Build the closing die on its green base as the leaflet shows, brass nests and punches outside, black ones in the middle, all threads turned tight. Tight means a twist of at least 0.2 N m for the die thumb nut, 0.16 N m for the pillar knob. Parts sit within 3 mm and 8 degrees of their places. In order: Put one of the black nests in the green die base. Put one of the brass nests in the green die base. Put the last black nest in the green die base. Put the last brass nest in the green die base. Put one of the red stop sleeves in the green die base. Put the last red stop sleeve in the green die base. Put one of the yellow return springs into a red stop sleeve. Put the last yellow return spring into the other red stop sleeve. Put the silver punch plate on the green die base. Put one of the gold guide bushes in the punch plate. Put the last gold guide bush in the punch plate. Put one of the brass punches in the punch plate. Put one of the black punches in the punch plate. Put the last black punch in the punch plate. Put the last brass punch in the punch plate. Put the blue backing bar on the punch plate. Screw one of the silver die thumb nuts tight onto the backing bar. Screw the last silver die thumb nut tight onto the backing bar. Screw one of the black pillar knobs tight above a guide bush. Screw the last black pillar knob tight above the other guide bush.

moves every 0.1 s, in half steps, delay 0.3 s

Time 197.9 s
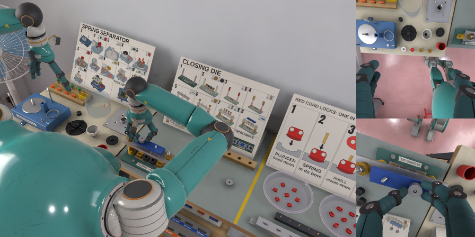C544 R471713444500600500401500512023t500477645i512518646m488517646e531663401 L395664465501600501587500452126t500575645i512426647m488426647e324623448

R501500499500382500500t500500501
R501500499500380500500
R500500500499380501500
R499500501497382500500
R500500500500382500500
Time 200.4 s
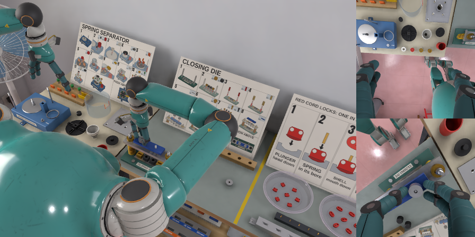C544 R471713443500600500454500589027t500477646i512522646m488522646e532653401 L395664465501600501587500452126t500575645i512426647m488426647e324623448

R500500503i500494500m500501501
Ri500495500m500502500
R500500500500504500500t500506499i500497499m500496499
R500500500501522499500t500516494i500490495m500487495
R500500500501546499500t500524489i500483492m500481493
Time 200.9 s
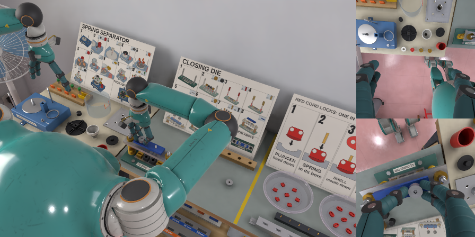C544 R471713443500600500430500571021t500479646i512515647m488517647e532653401 L395664465501600501588500452126t500575645i512426647m488426647e324623448

R500500500500578500500t500523489i500483492
R500498500500604500500t500519491i500486494m500485494
R500498500500616500500t500519492
R501498501500620500500t500520491i500485494m500484494
R501498501501620499500t500523489i500483492m500482492
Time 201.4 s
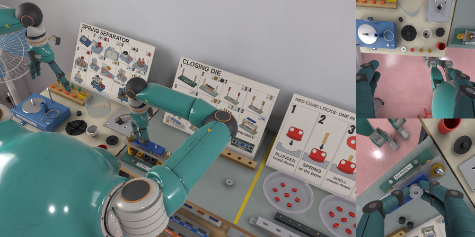C544 R471713443500600500467500594015t500482645i512513646m488515646e532653401 L395664465501600501587500452126t500575645i512426647m488426647e324623448

R501498499501620499500t500525487i500481491m500480491
R501498499501620501500t500527486i500480490m500479490
R501498499501618501500
R501498499500618500500t500526487
R501498499500620500500
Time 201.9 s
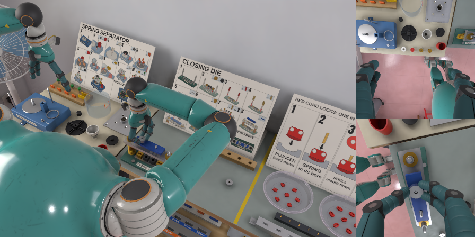C544 R471713444500600500570500571015t500482644i512513646m488515646e532654401 L395664465501600501587500452126t500575645i512426647m488426647e324623448

R501498499500620500500
R500498497500618500500
R499498499500620500500
R499498499501620499500
R499498499501618499500
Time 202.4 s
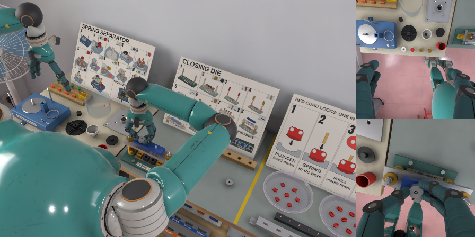C544 R471713444500600500595500470014t500482644i512513646m488515646e532656401 L395664466501600501588500452126t500575645i512426647m488426647e324623448

R499498499500620500500
R499498499500620500500
R499498499500620500500
R497498500503618500500
R497498500503620500500
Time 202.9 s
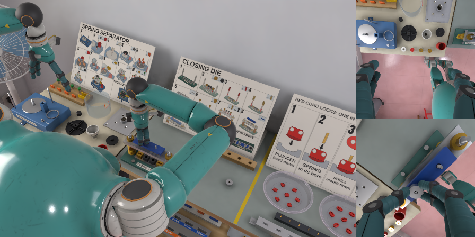C544 R471713443500600500515500401014t500482644i512513646m488515646e532658401 L395664465501600501587500452126t500575645i512426647m488426647e324623448

R497498500500620500500
R499498501500620500500
R499498501500618500500
R499496501501614499500
R500496500501592499500
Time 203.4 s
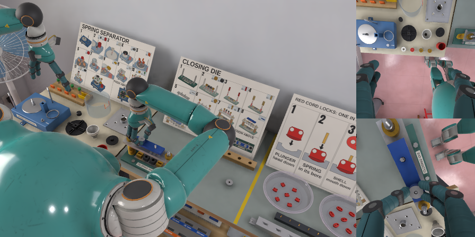C544 R471713443500600500419500442014t500482644i512513646m488515646e532660401 L395664465500600501587500452126t500575645i512426647m488426647e324623448

R500498500500564500500t500520491i500485494m500484494
R500498500500536500500t500507497i500495498m500494498
Rt500499500i500501500m500501500
R500496500t500498500i500502500m500502500
R501494501500496500500t500497500i500503500m500503500
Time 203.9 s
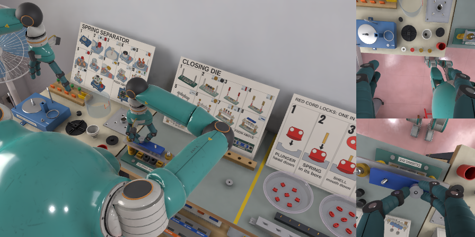C544 R471713443500600500401500517015t500482645i512513646m488515646e531663401 L395664465501600501587500452126t500575645i512426647m488426647e324623448

R501496501500478500500t500497500i500503500m500503500
R500498500500454500500
R500500500500420500500t500500499
R500500500500394500500t500501500i500504500m500502500
R501500499499384499500t500500501i500504500m500502500
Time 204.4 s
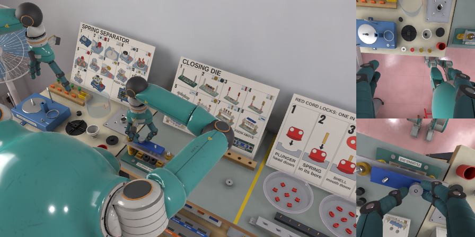C544 R471713444500600500401500512023t500478645i512517646m488519646e531662401 L395664465501600501588500452126t500575645i512426647m488426647e324623448

R500500500497382500500t500499501i500504500m500502500
R500500500499382501500
R500500500500380500500t500499500i500502500m500501500
R500500500500380500500
R500500500499382501500
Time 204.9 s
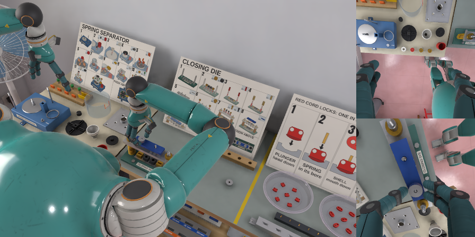C544 R471713444500600499436500423027t500477645i512521646m488522646e531660401 L395664465500600501587500452126t500575645i512426647m488426647e324623448

R500500500499382501500
R500500500500380500500
R500500500500382500500
R500500500500382500500
R500500500500382500500
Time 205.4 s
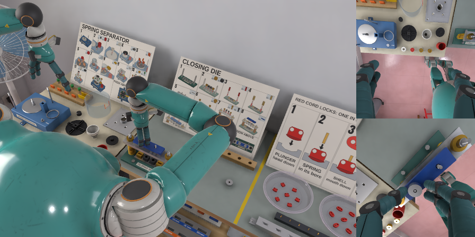C544 R471713443500600500541500409029t500476645i512523646m488522646e532657401 L395664465501600501587500452126t500575645i512426647m488426647e324623448

R500500500500380500500
R500498500500380500500
R500498500499382501500
R500500500497382500500
R500500500499380499500
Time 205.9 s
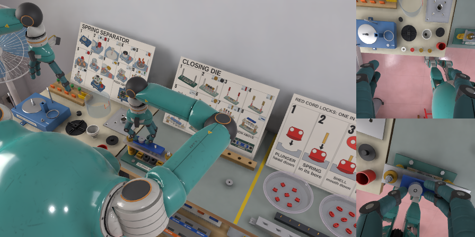C544 R471713443500600500600500496029t500476645i512523646m488522646e532655401 L395664465501600501587500452126t500575645i512426647m488426647e324623448

R500500500500380500500
R500500500499382501500
R500500500499380501500
R500500500500382500500
R500500500500382500500
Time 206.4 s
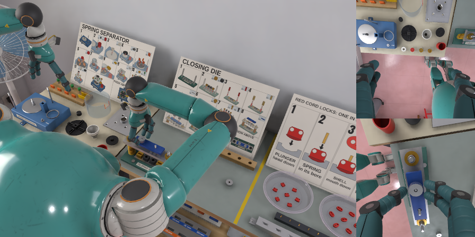C544 R471713443500600500548500588029t500476645i512523646m488522646e532654401 L395664465501600501587500452126t500575645i512426647m488426647e324623448

R500502500500386500500t500504500i500496500m500496500
R501502501500406500500t500505500
R501502501500436500500t500505500i500496500m500496500
R500500500500466500500t500505500i500496500m500495500
Rt500499500i500496500
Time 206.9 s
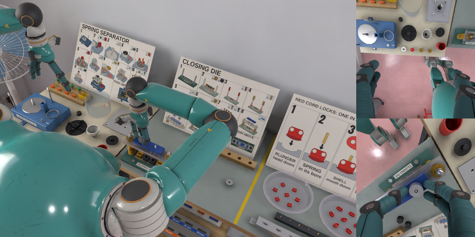C544 R471713443500600500447500585026t500478645i512521646m488521646e532653401 L395664465501600501587500452126t500575645i512426647m488426647e324623448

Rt500499500i500496500m500495500
Rt500506498i500497499m500497499
R500500500499506499500t500519493i500490496m500489496
R500500500500528500500t500528487i500482492m500482492
R500500500500556500500t500529485i500479491m500479490
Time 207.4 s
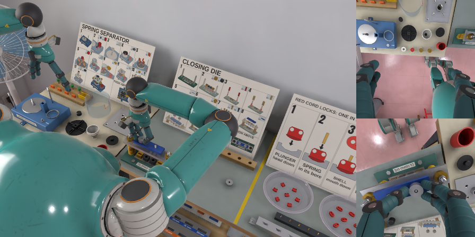C544 R471713443500600500429500571020t500480646i512517647m488516647e532652401 L395664465501600501588500452126t500575645i512426647m488426647e324623448

R499500501500586500500t500529485i500479491m500478490
R499500501500608500500t500528485
R501500501501618501500
R501500501501620499500
R501500501501620499500
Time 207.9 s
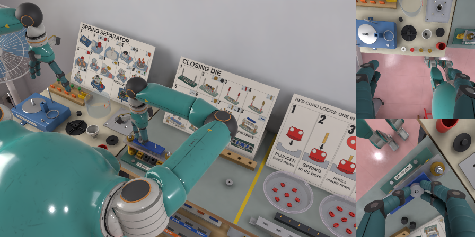C544 R471713443500600500472501596015t500484645i512515646m488516646e532653401 L395664465501600501587500452126t500575645i512426647m488426647e324623448

R501500501500616500500
R503500500500600500500
R503500500500580500500
R503500500501564499500
R503500500501556499500
